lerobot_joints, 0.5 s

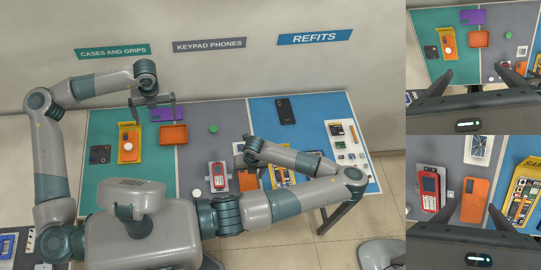R joints 24 81 -43 141 -110 84 -119, 339 -401 31, 0 0 -100, -9 -100 0, 94. L joints 104 8 -82 97 -75 98 -90, 519 -64 308, 0 0 -100, 0 -100 0, 128. Torso joints 742. Base. Camera -230 -145 1418, 50 -6 -86, -16 -99 -2
{"right_j1.pos": 23.5, "right_j2.pos": 81.5, "right_j3.pos": -43.0, "right_j4.pos": 140.7, "right_j5.pos": -109.9, "right_j6.pos": 84.3, "right_j7.pos": -118.6, "right_grip.pos": 73, "left_j1.pos": 103.6, "left_j2.pos": 8.4, "left_j3.pos": -81.7, "left_j4.pos": 96.8, "left_j5.pos": -75.3, "left_j6.pos": 98.3, "left_j7.pos": -89.6, "left_grip.pos": 100, "t1.pos": 742.2, "forward.pos": 0.0, "left.pos": 0.0, "turn_left.pos": 0.0}

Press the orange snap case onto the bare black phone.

{"right_j1.pos": 22.1, "right_j2.pos": 80.7, "right_j3.pos": -44.1, "right_j4.pos": 139.8, "right_j5.pos": -112.4, "right_j6.pos": 83.1, "right_j7.pos": -118.7, "right_grip.pos": 73, "left_j1.pos": 103.6, "left_j2.pos": 8.4, "left_j3.pos": -81.7, "left_j4.pos": 96.8, "left_j5.pos": -75.3, "left_j6.pos": 98.3, "left_j7.pos": -89.6, "left_grip.pos": 100, "t1.pos": 742.2, "forward.pos": 0.0, "left.pos": 0.0, "turn_left.pos": 0.0}
